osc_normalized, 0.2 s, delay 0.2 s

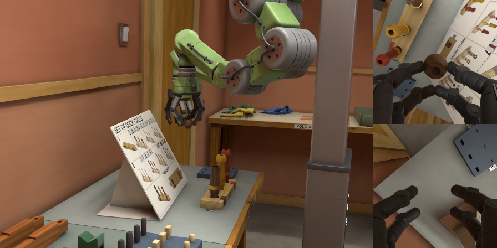R 490 -307 1021, 0 0 -100, -87 50 0, 46, tips 18 -31 147, 18 31 147, -18 31 146, -18 -31 147. L 349 -18 1073, 1 -8 -100, 82 57 -4, 28, tips 19 23 146, 18 -21 146, -18 -5 141, -18 6 141. Base. Camera -178 1417 1301, 34 -93 -15, -94 -35 3

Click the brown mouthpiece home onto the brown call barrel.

[-0.001, 0.002, 0.001, 0.000, 0.000, 0.000, 0.26, 0.000, 0.000, 0.000, 0.000, 0.000, 0.000, 0.000, 0.000, 0.000, 0.000, 0.000, 0.000, -0.237, 0.130, -0.114, 0.020, -0.017, 0.002, 0.80, 0.000, 0.000, 0.000, 0.000, 0.000, 0.000, 0.000, 0.000, 0.000, 0.000, 0.000, 0.000, 0.000, 0.000, 0.000]
